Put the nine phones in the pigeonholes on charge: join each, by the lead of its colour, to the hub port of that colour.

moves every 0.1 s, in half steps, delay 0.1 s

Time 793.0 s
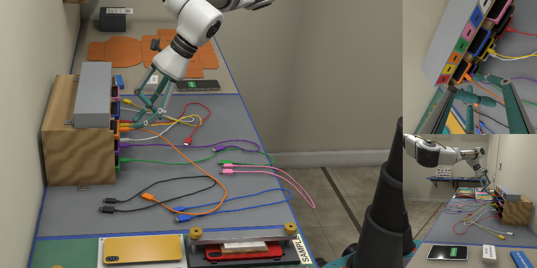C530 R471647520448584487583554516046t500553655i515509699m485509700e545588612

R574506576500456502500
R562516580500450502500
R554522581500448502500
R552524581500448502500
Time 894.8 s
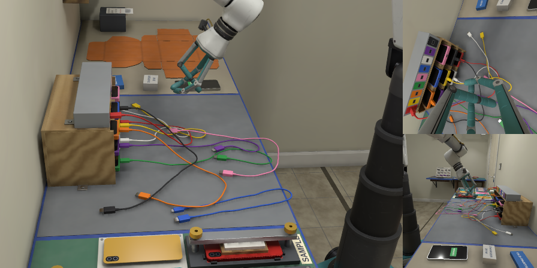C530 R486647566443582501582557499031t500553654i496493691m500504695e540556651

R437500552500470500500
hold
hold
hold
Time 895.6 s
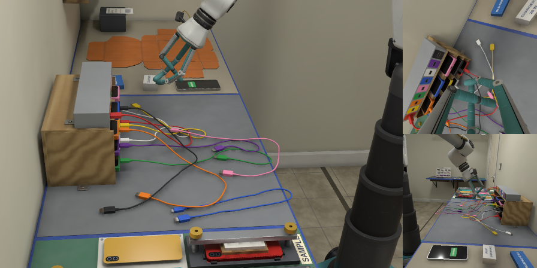C530 R476647574443582492581557511031t500553654i496492691m500504695e546553657

hold
hold
Ri519516508m484504504
hold
hold
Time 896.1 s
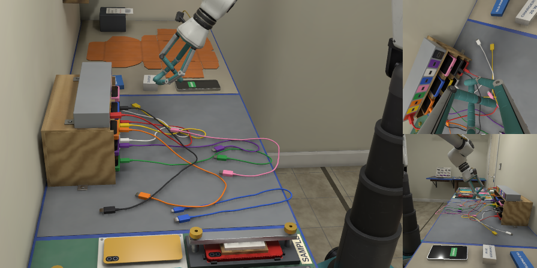C530 R476647574443582492581557511030t500553654i499496693m497506696e546553657

Ri505504502
hold
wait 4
R514500500500502500500
R528502500500504498500
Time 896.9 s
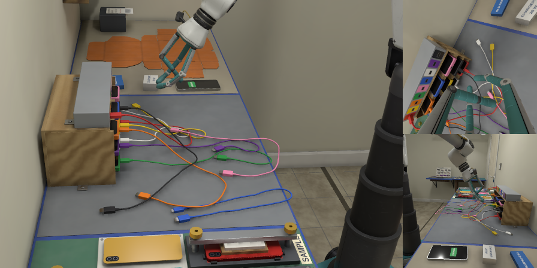C530 R476647574443582492581557511045t500553654i515509700m485508699e546553657

R549508501500508498500
R565512503501510496500
R585518504501512496500
R600522504501514494500
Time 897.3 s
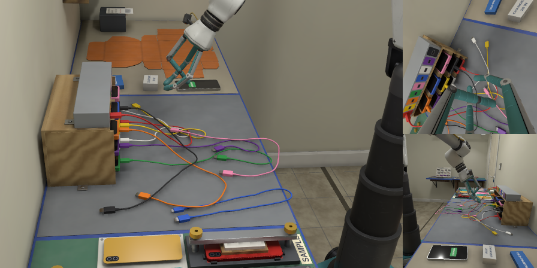C530 R484649575444583495583556508045t500553654i515509700m485508699e547554658

R610524506501516494500
R614524506501518492500
R608522504501518492500
R595520502501516494500
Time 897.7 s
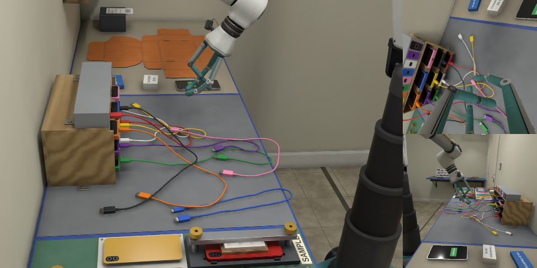C530 R499653576447585499585553502045t500553654i515509700m485508699e547555658

R579516503499514496500
R565512503499510496500
R551510503
R536506501502504498500
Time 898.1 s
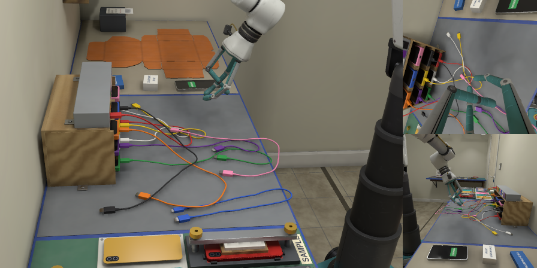C530 R511656576449586502586551496045t500553654i515509700m485508699e546558656

R524504500502504498500
hold
R510500499
R506498499
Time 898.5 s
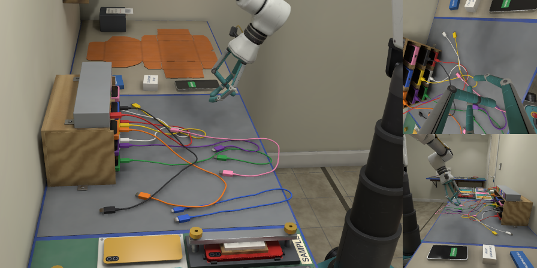C530 R514657577450587503586550494045t500553654i515509700m485508699e545559656

hold
hold
R493504493500502502500
R482510486501504504500
R464520477501506506500e476512475
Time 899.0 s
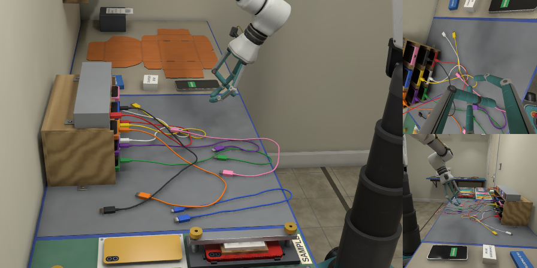C530 R513657576450586504586550493045t500553654i515509700m485508699e545559655

R449528469501508508500
R431538460499510510500
R420546453500512512500
R419552455499512510500
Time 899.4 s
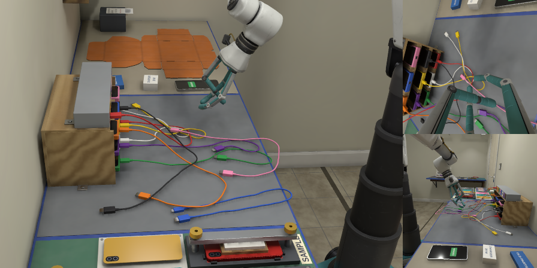C530 R505662572447584506584553490045t500553654i515509700m485508699e540562650

R423556461501510510500
R437558473501508506500
R453558483501504504500e483524464
R466550491e490518475
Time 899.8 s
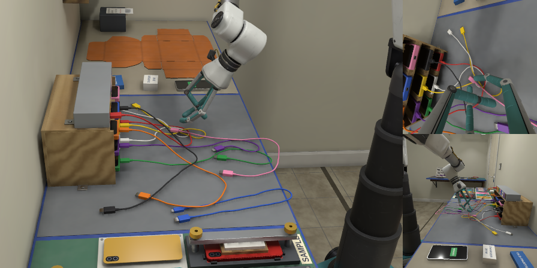C530 R493671567444582510581557486045t500553654i515509700m485508699e534570639

R479544493
R490532497
R497524496
R500516500
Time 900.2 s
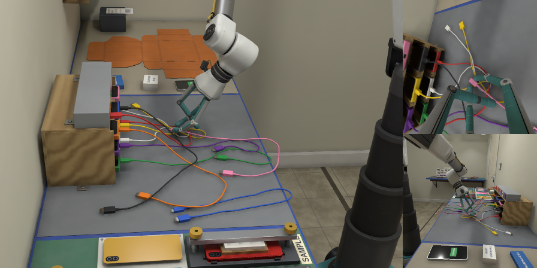C530 R490677566443582510581557486045t500553654i515509700m485508699e533572636

R502510500
hold
hold
hold
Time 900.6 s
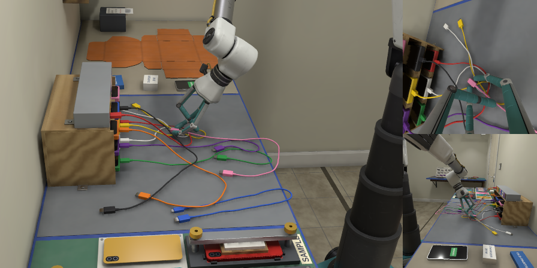C530 R489679566443582510581557486045t500553654i515509700m484508699e533573636

hold
Ri493495500m508496500
hold
hold
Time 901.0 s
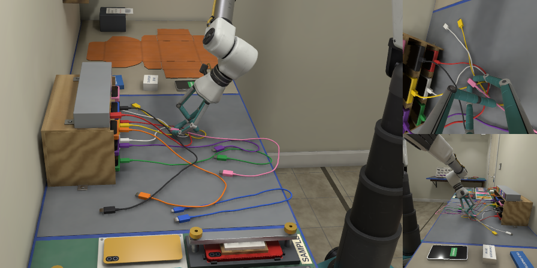C530 R489679566443582510581557486040t500553654i512506700m488506699e533573636

Ri493497499m507498500
Ri489497498m511498499
Ri486497496m514498497
Ri483498494m517498495
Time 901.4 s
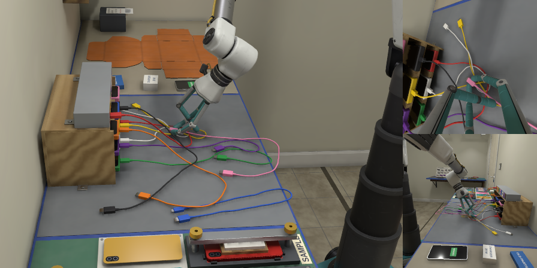C530 R490679566443582510581557486037t500553654i511504701m489504701e533573636

Ri481498493m519498493
Ri480499492m520499492
hold
hold
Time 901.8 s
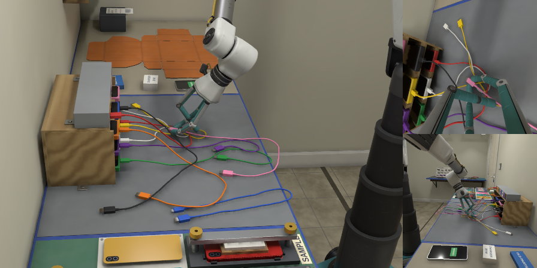C530 R490679566443582510581557486037t500553654i510504700m489505701e533573636

hold
R504496499i498500500m503499499
R504492499m502500500
R504488499m503500499
R502484498i497499499m503500499
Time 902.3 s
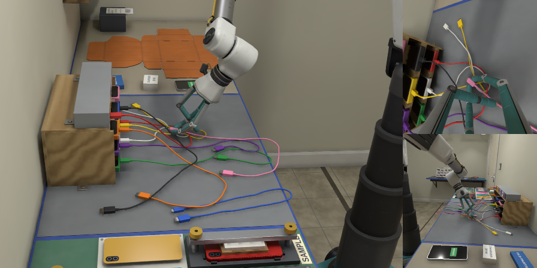C530 R490679566443582510581557486039t500553654i511505701m488505701e533573636

hold
R502490498
hold
hold
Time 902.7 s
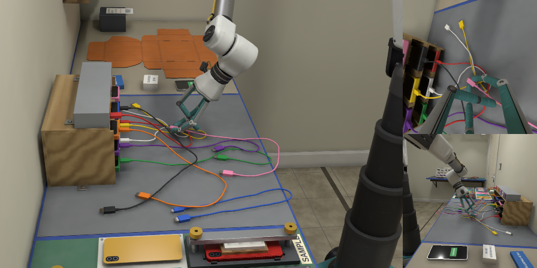C530 R489677566443582510581557486039t500553654i511505701m488505701e533572636

hold
R502492500
R502488500
R502482500i498500499m503500499
R504478499
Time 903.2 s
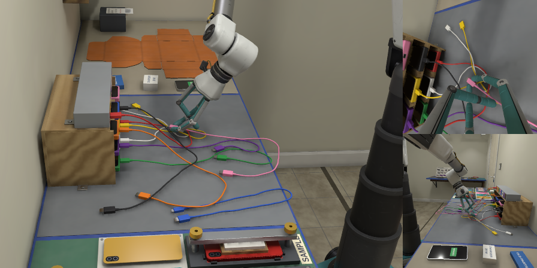C530 R489676566443582510581557486039t500553654i511505701m488505701e533572636

R504478499m502500499
R504480499
hold
hold
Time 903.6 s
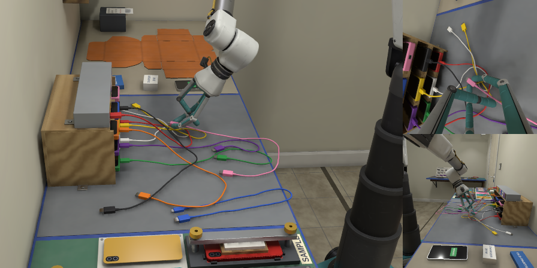C530 R490674566443582510581557486039t500553654i511505700m488506700e534571637

hold
hold
Ri495499499m506498499
Ri491498498m510497498
Ri488498497m513497496
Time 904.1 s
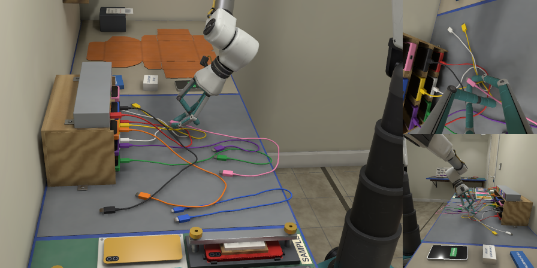C530 R490673566443582510581557486039t500553654i511505700m489505701e534571637

Ri485498496m516497495
Ri482497495m518496494
Ri480497494m521496493
hold
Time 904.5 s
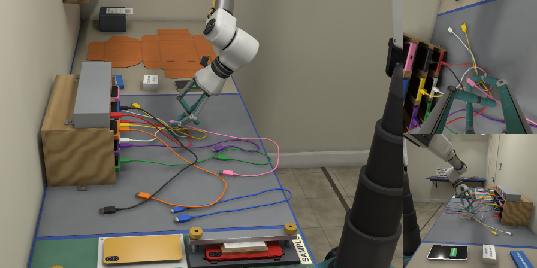C530 R490673566443582510581557486037t500553654i511504701m490504700e534571637

hold
hold
R502490500
R502482500
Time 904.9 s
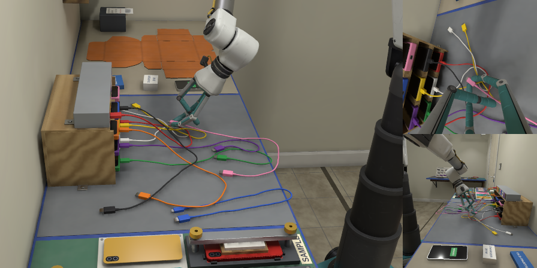C530 R490673566443582510581557486037t500553654i511505701m490504700e534571637

R500470502
R501464504
R499464504
R501466504
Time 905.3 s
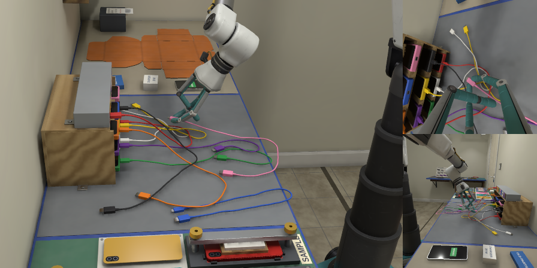C530 R489670567443582510581557486037t500553654i511505701m490504700e534569639

R500474502
R502482502
R502488500
hold
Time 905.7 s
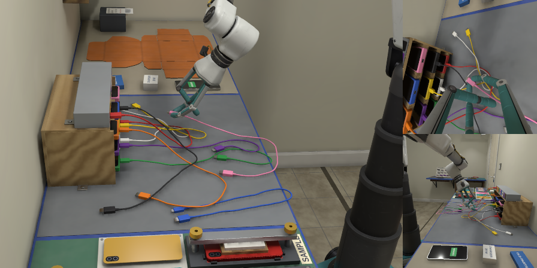C530 R489666567443582510581557486037t500553654i511505701m490504700e534567640

hold
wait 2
R498490502500496500500i498500499m501500499
R493484505500492500500
R488472512500488498500m502500499
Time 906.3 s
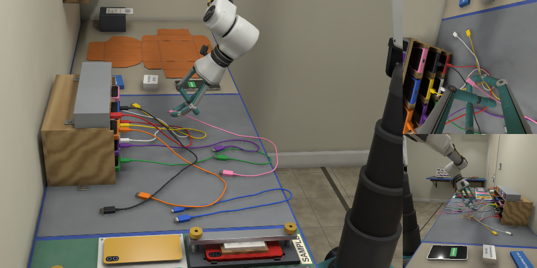C530 R489665567443582509581557487038t500553654i511505701m489504700e535567641

R482462515500482498500
R478456517499480496500
R476454518499478496500
R478458517499480496500
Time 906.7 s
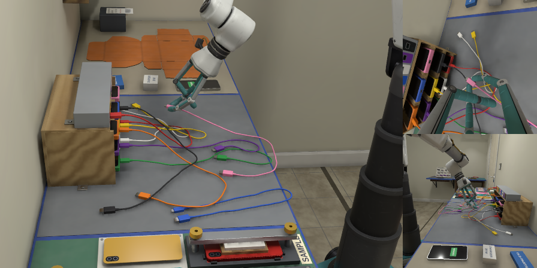C530 R486661569444582505582557492039t500553654i512505701m489505700e537563645

R480462515500482498500
R487472510500486498500
R491478507500490498500
R495486505500494500500
